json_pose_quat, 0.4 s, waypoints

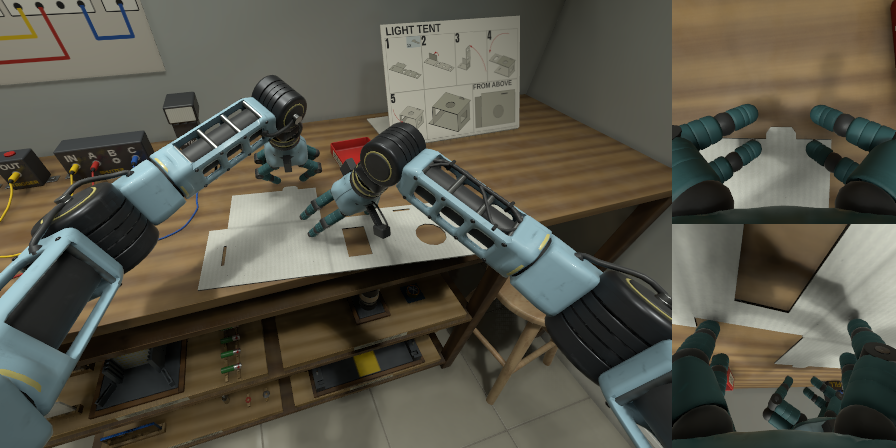R 578 114 27, 34 41 -85, -71 70 5, 112, tips 19 -66 131, 19 66 131, -19 66 131, -19 -66 131. L 677 249 29, 39 16 -91, 38 -93 0, 40, tips 19 28 112, 19 -28 113, -19 -28 113, -19 28 113. Base. Head 13 43. Camera 135 19 427, 71 16 -69, 22 -98 0
{"right": {"position": [0.578, 0.114, 0.027], "rotation": [0.246, -0.364, 0.889, 0.131], "gripper": 0.112, "thumb": [0.019, -0.066, 0.131], "index": [0.019, 0.066, 0.131], "middle": [-0.019, 0.066, 0.131], "ring": [-0.019, -0.066, 0.131]}, "left": {"position": [0.677, 0.249, 0.029], "rotation": [0.039, -0.958, -0.188, -0.213], "gripper": 0.040, "thumb": [0.019, 0.028, 0.112], "index": [0.019, -0.028, 0.113], "middle": [-0.019, -0.028, 0.113], "ring": [-0.019, 0.028, 0.113]}, "base": [0.000, 0.000, 0.000], "head": [0.220, 0.758]}

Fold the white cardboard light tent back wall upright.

{"right": {"position": [0.578, 0.113, 0.031], "rotation": [0.244, -0.364, 0.889, 0.131], "index": [0.019, 0.065, 0.131]}, "left": {"position": [0.676, 0.251, 0.029], "rotation": [0.039, -0.958, -0.188, -0.212], "thumb": [0.019, 0.029, 0.112], "index": [0.019, -0.028, 0.112], "middle": [-0.019, -0.028, 0.112], "ring": [-0.019, 0.028, 0.112]}}
